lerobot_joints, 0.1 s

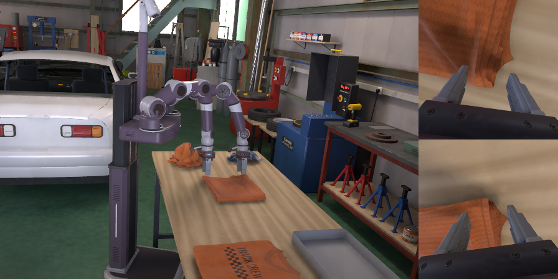R joints -48 57 19 96 -31 12 56, 322 61 870, 5 -11 -99, -38 92 -12, 63. L joints -3 72 0 86 23 20 4, 521 135 871, 6 -13 -99, -38 91 -15, 66. Torso joints 843. Base. Camera 589 -2042 1654, -12 96 -27, 99 14 7
{"right_j1.pos": -47.7, "right_j2.pos": 57.4, "right_j3.pos": 18.8, "right_j4.pos": 95.6, "right_j5.pos": -30.9, "right_j6.pos": 12.4, "right_j7.pos": 55.7, "right_grip.pos": 66, "left_j1.pos": -3.1, "left_j2.pos": 72.1, "left_j3.pos": 0.1, "left_j4.pos": 85.7, "left_j5.pos": 22.7, "left_j6.pos": 19.8, "left_j7.pos": 4.3, "left_grip.pos": 70, "t1.pos": 842.8, "forward.pos": 0.0, "left.pos": 0.0, "turn_left.pos": 0.0}

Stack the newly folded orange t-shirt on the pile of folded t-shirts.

{"right_j1.pos": -47.7, "right_j2.pos": 59.0, "right_j3.pos": 20.0, "right_j4.pos": 93.5, "right_j5.pos": -32.6, "right_j6.pos": 11.9, "right_j7.pos": 57.5, "right_grip.pos": 66, "left_j1.pos": -3.0, "left_j2.pos": 74.1, "left_j3.pos": 0.4, "left_j4.pos": 83.6, "left_j5.pos": 24.4, "left_j6.pos": 19.5, "left_j7.pos": 2.6, "left_grip.pos": 70, "t1.pos": 842.9, "forward.pos": -0.1, "left.pos": 0.1, "turn_left.pos": 0.0}
